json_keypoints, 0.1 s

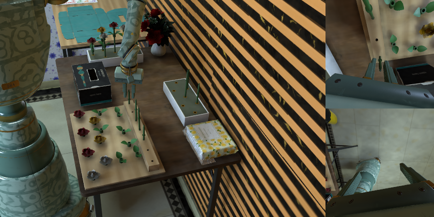R 368 -298 283, 0 0 -100, 0 -100 0, 110. L 212 438 88, -1 -1 -100, -62 -78 1, 22. Base. Camera 1339 -184 1040, -64 45 -62, 55 83 4
{"right": {"points": [367.7, -297.8, 402.7, 367.5, -232.9, 282.7, 367.7, -362.9, 282.8]}, "left": {"points": [213.2, 439.1, 207.7, 198.6, 421.8, 88.0, 224.7, 454.7, 87.5]}, "base": [0.0, 0.0, 0.000]}

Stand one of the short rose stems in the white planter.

{"right": {"points": [367.8, -298.1, 402.8, 367.7, -233.1, 282.7, 367.9, -363.1, 282.8]}, "left": {"points": [213.0, 439.6, 207.5, 198.4, 422.4, 87.8, 224.5, 455.3, 87.2]}}
